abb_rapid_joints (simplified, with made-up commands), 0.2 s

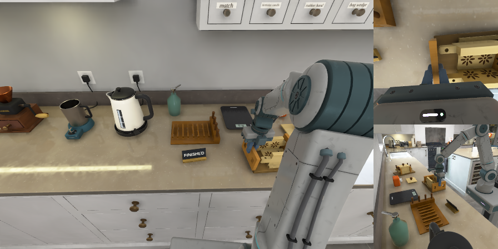R joints 13 18 2 113 0 48 -20, 492 -90 74, 0 0 -100, 16 -99 0, 14. Torso joints 523. Base. Camera 8 156 623, 75 6 -65, 7 -100 0
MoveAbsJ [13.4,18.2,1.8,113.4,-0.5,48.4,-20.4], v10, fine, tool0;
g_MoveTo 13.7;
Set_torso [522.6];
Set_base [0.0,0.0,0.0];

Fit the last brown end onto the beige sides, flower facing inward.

MoveAbsJ [13.8,18.6,1.7,113.1,-0.5,48.2,-21.0], v30, fine, tool0;
g_MoveTo 0.0;
